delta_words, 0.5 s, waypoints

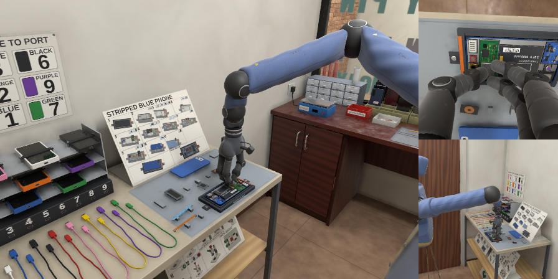R 80 597 933, 0 100 0, -70 0 -71, 0, tips 0 -11 176, 15 13 178, -15 9 177. Base. Camera 636, 0 42 91, 100 1 0

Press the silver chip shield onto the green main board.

R right 1 down 11 tipaway 0 open 1t500504499i500496499m500500500 B500500500
